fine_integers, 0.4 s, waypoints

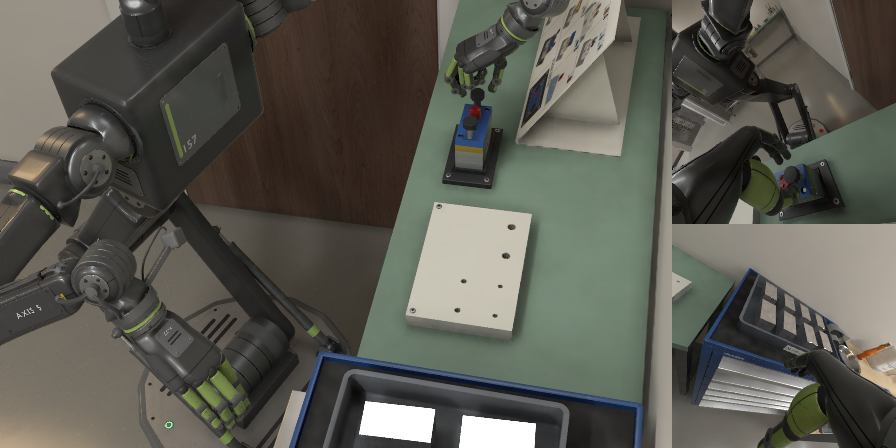R 401 -374 203, 0 0 -100, 100 0 0, 96, tips 15 -12 123, 21 106 124, 4 106 125, -13 107 122, -28 104 102. L 384 389 141, 0 -1 -100, 85 53 0, 37, tips 15 -21 124, 24 -73 126, 6 -73 125, -10 -41 64, -22 -40 57. Base. Camera 1031 -796 1302, -44 51 -74, 82 57 -10
40133,-37413,20349,-22199,-22201,16,9600,1497,-1204,12307,2111,10565,12424,396,10633,12532,-1254,10668,12163,-2815,10436,10223,38393,38931,14121,15190,27394,-119,3680,1543,-2096,12429,2360,-7262,12558,627,-7288,12516,-997,-4115,6397,-2178,-3970,5749,0,0,0

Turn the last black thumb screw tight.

40132,-37409,20349,-22201,-22202,5,9600,1492,-1200,12307,2112,10562,12425,393,10631,12533,-1256,10666,12164,-2816,10434,10224,35140,35404,17821,9339,29905,-66,5028,1489,-1394,12421,2353,-7926,12554,624,-7928,12513,-998,-4014,6575,-2080,-3969,5922,-4,1,-1
